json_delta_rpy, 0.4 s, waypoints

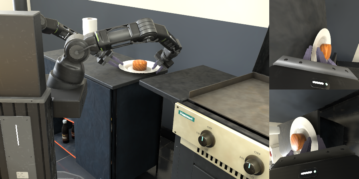R 527 -610 28, 62 28 -73, -43 -66 -62, 25. L 601 -386 29, 32 -76 -57, -4 -61 79, 20. Camera -1221 -391 618, 92 -5 -38, -4 -100 4

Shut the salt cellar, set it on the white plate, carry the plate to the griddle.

{"right": {"position": {"x": 0.0, "y": 0.1, "z": 0.1}, "rotation": {"roll": 0.0, "pitch": -0.1, "yaw": 0.1}, "grip": 0.00}, "left": {"position": {"x": 0.1, "y": 0.0, "z": 0.4}, "rotation": {"roll": -0.1, "pitch": -0.1, "yaw": 0.0}, "grip": 0.00}}
